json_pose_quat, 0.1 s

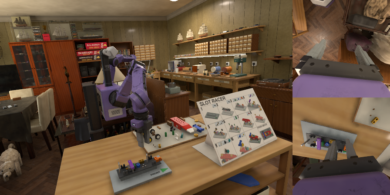R 57 -713 114, 0 0 -100, 92 39 0, 29. L 417 404 288, 0 0 -100, 0 100 0, 94. Base. Camera -164 -1340 492, 36 90 -24, 91 -39 -9
{"right": {"position": [0.057, -0.713, 0.114], "rotation": [0.002, -0.551, -0.834, 0.001], "gripper": 0.029}, "left": {"position": [0.417, 0.404, 0.288], "rotation": [0.000, 0.000, 1.000, 0.000], "gripper": 0.094}, "base": [0.000, 0.000, 0.000]}

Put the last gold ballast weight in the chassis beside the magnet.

{"right": {"position": [0.073, -0.702, 0.110], "rotation": [0.001, -0.465, -0.885, 0.001]}, "left": {"position": [0.418, 0.404, 0.288]}}
